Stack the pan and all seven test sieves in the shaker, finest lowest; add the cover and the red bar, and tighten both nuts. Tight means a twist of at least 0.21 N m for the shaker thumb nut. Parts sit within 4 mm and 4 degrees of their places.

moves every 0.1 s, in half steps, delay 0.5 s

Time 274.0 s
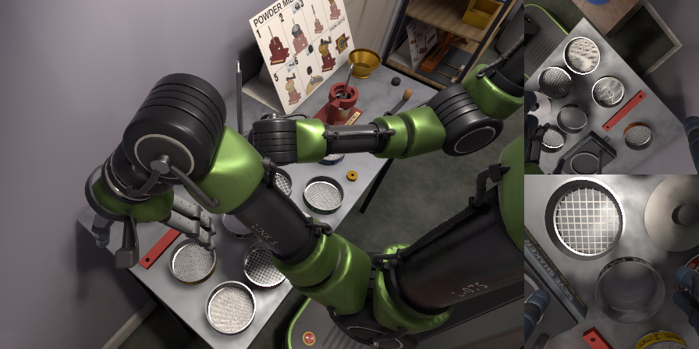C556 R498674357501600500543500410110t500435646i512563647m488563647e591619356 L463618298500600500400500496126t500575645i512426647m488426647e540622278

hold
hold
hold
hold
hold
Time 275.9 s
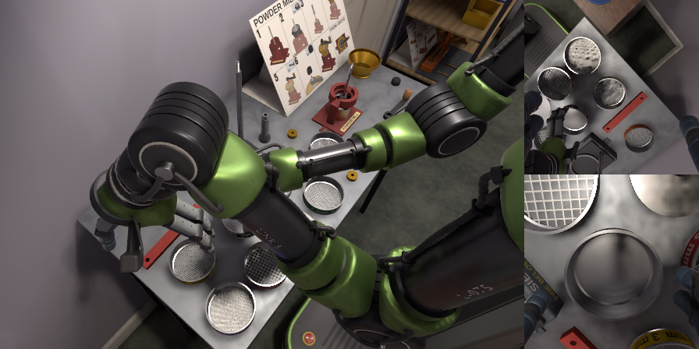C556 R490687347500600500540500408110t500435646i512563647m488563647e580614352 L464622298500600500400500495121t500570646i512431647m488431647e544623277

Rt500501500i500499500m500499500 L543622491500492500500t500498500i500502500m500502500
R502496501t500508501i500491501m500493501 L543622491502492501500t500494501i500506501m500506501
R502474501t500516501i500485501m500486501 L543620491502492501500t500504499i500498499m500498499
R502448505t500523500i500482501m500482501 L543616491499494502500t500503499i500498499m500498499
R498420521m500483501 L538596493499494502500
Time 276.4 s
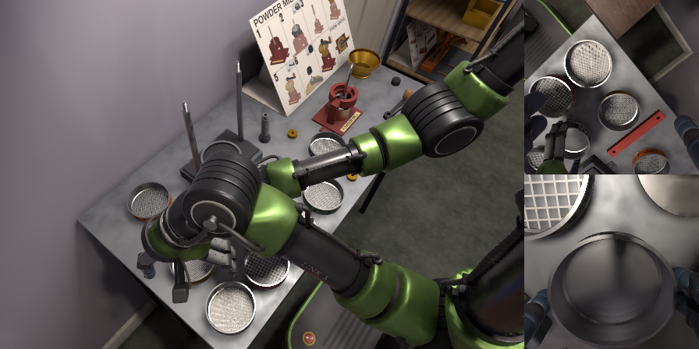C556 R490694347500600500539500408102t500440646i512559646m488559647e577613351 L472644296500600500400500490115t500566646i512434647m488434647e566621268

R496408543500502500500t500523500i500482501m500481501 L531574493
R488426575i500481501 L518542496
R480456603500504500500
R470484618501504498500
R461494622 L502500501
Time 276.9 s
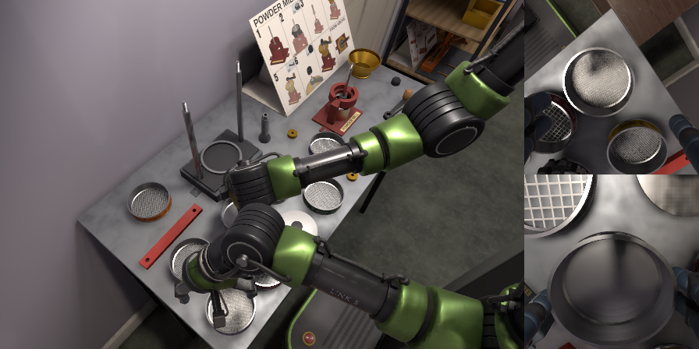C556 R490691347500600500539500408098t500443645i512558647m488557646e578614351 L481674294500600500401500484108t500563646i512438647m488438647e578617262

R453498620500502500500
R449500611
R456506590
R467512564
R482512535
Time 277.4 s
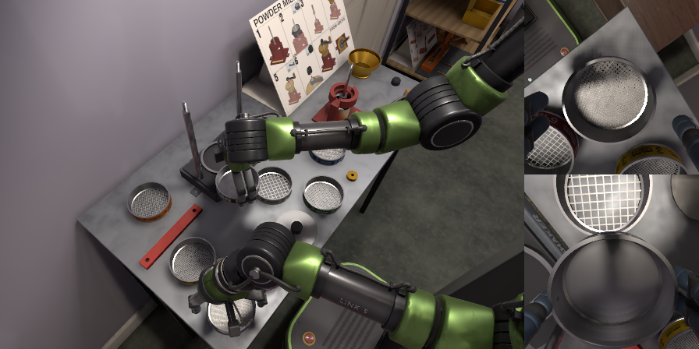C556 R486678364500600500538500407097t500443645i512558647m488557646e579614357 L485684293500600500402500482111t500564646i512436646m488436646e580616260

hold
R501500503
hold
R503498499502502501500
R503498499
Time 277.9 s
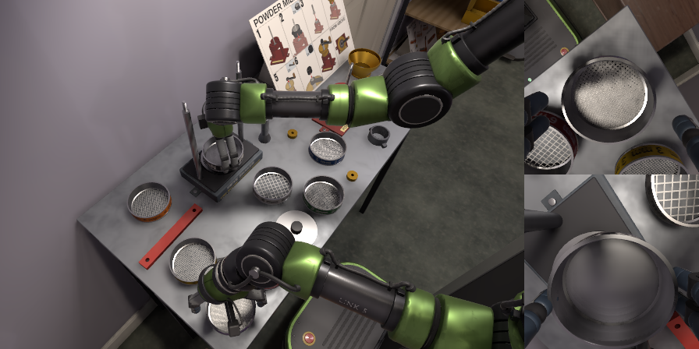C556 R476679386501600499537499407097t500443645i512558647m488557646e567608364 L485684293500600500402500482111t500564646i512436646m488436646e580616260

L502498501
hold
hold
hold
L502498501
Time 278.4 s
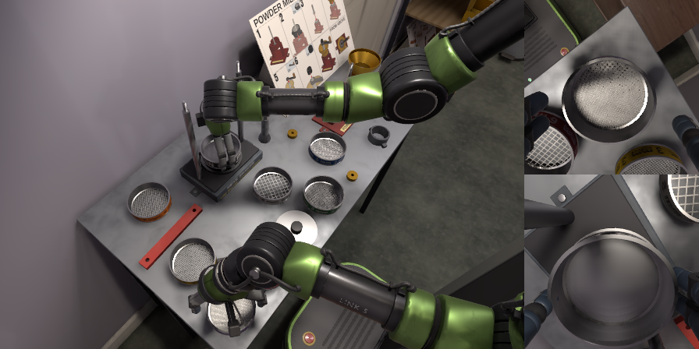C556 R475680388500600500537500407097t500443645i512558647m488557646e566607365 L485684293500600500402500482111t500564646i512436646m488436646e580616260

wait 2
R500502500 L504516502
R500508500 L504536502
R500512500 L504550502
R501514498500498500500 L504554500t500496500i500505500m500505500
R503512499 L503540499i500506500m500506500
R503510499 L503524499t500496500i500506500m500506500
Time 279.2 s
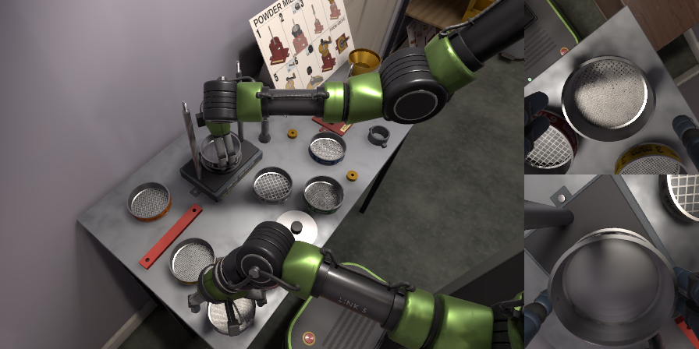C556 R475680388500600500536500407097t500443645i512558647m488557646e566607365 L485684293500600500402500482111t500564646i512436646m488436646e580616260

R502508501 Lt500496499i500506500m500506500
Lt500496500i500506501m500506501
Li500504501m500504501
Lt500488502i500509501m500509501
Lt500479501i500515501m500515501
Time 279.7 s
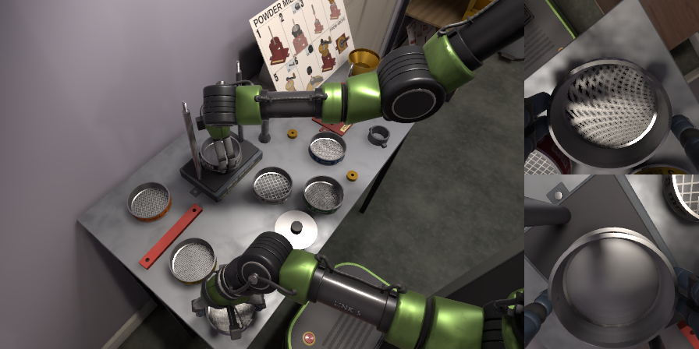C556 R475683388500600500537500407097t500443645i512558647m488557646e565606365 L485694293500600500402500482103t500561646i512441646m488441646e579617261

Lt500478501i500517501m500517501
Lt500477501i500519501m500519501
Rt500517501i500486501m500485501 Lm500520501
Rt500506501i500495501m500495501
R503498499t500499500i500501500m500501500
Rt500498500i500502500m500502500
Rt500497500i500503500m500503500 L502496501
Rt500496500i500504500m500504500 L502476501
R503494499t500494500i500505500m500505500 L503450504
R504474500i500502500m500503500 L505422521500502500500
R508452497t500497500m500501500 L507406542500504500500
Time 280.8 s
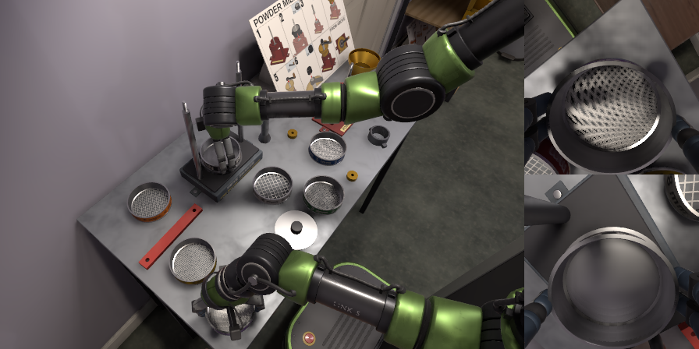C556 R475684388500600500537500407099t500443645i512559646m488558646e564606365 L485694293500600500402500482097t500558645i512443646m488443646e578617261

R528446490i500499500 L511418574500510500500
R551456479 L514442600500514500500
R584476469 L516466617501516498500
R609490464 L516480625501516498500
R624502470 L517486628501516498500
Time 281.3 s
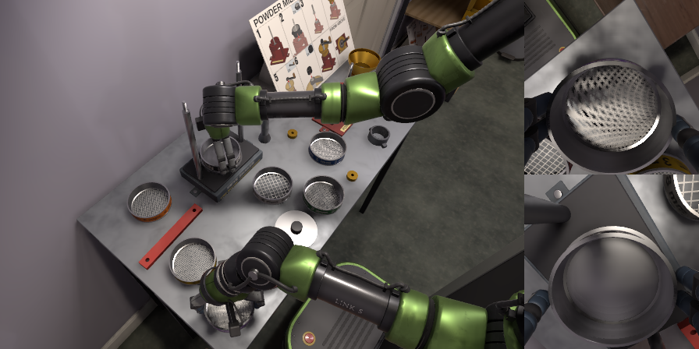C556 R475683388500600500537500407111t500436645i512564646m488564646e565607365 L485687294500600500402500482097t500558645i512444646m488443646e579616260

R631508482 L517488628500518500500
R632512501498502499500 L517488628502518501500
R630514518 L515488627502516501500
R626516536 L511488627503516499500
R619518548 L503488628501516498500
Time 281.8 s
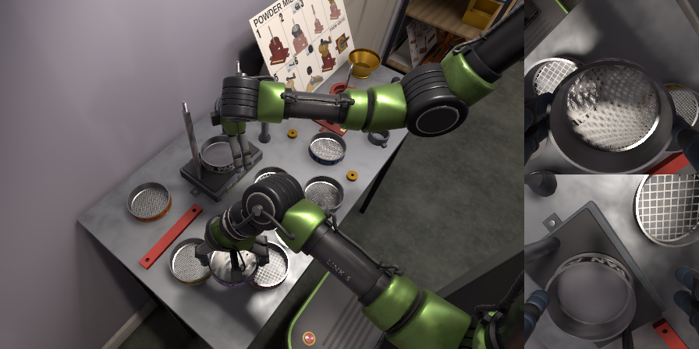C556 R484675384500600500537500407112t500435645i512564646m488564646e580615363 L487676312500600500400500491097t500558645i512444646m488443646e567619257

R614520557 L493490627501514498500
R613520561501502498500 L483490624500512500500
R612520563 L469492621502508501500
R609520559 L457492617502508501500
R593516551 L443494610
